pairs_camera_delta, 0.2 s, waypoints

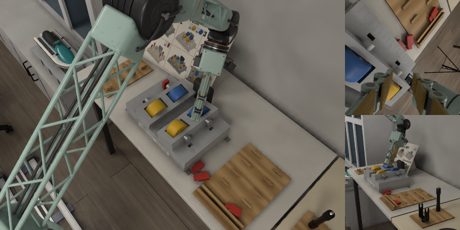R 91 -8 1099, -24 92 31, -12 29 -95, 42. Camera 1092, 2 -57 -82

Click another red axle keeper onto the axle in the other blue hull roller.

position x=+31 y=+58 z=-14 rotation rx=+7.7 ry=-8.6 rz=+4.4
